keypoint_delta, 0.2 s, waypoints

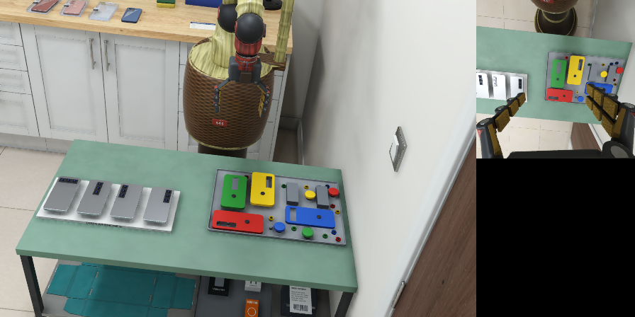R 85 876 1343, -1 100 0, 100 1 8, 125. Base. Camera 1220, 6 62 78, 100 -9 0

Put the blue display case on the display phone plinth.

R532496490536502483465499514 B501499500
